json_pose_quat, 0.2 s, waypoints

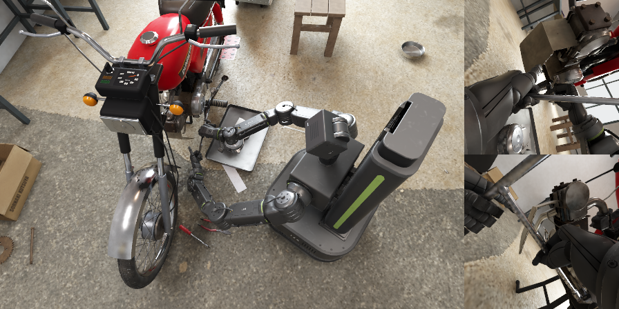R 690 70 240, 64 1 -77, 71 39 59, 0, tips 11 46 95, 18 21 93, 5 38 49, -9 36 47, -18 35 43. L 628 128 239, -1 -95 32, -97 8 21, 0, tips 46 -84 66, 13 -26 54, 3 -36 44, -10 -36 41, -25 -36 39. Base. Camera -34 563 1551, 34 -33 -88, -79 -61 -7
{"right": {"position": [0.690, 0.070, 0.240], "rotation": [0.280, 0.519, 0.785, 0.190], "gripper": 0.000, "thumb": [0.011, 0.046, 0.095], "index": [0.018, 0.021, 0.093], "middle": [0.005, 0.038, 0.049], "ring": [-0.009, 0.036, 0.047], "little": [-0.018, 0.035, 0.043]}, "left": {"position": [0.628, 0.128, 0.239], "rotation": [0.637, 0.455, -0.366, 0.503], "gripper": 0.000, "thumb": [0.046, -0.084, 0.066], "index": [0.013, -0.026, 0.054], "middle": [0.003, -0.036, 0.044], "ring": [-0.010, -0.036, 0.041], "little": [-0.025, -0.036, 0.039]}, "base": [0.000, 0.000, 0.000]}

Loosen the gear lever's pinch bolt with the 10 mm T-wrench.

{"right": {"position": [0.700, 0.072, 0.246], "rotation": [0.276, 0.518, 0.787, 0.188], "thumb": [0.019, 0.070, 0.076], "index": [0.021, 0.009, 0.082], "middle": [0.005, 0.038, 0.052], "ring": [-0.009, 0.035, 0.047], "little": [-0.018, 0.034, 0.044]}, "left": {"position": [0.627, 0.126, 0.237], "rotation": [0.692, 0.455, -0.276, 0.488], "thumb": [0.046, -0.083, 0.065], "index": [0.019, -0.041, 0.046], "middle": [0.004, -0.040, 0.044], "ring": [-0.011, -0.038, 0.039], "little": [-0.024, -0.038, 0.039]}}
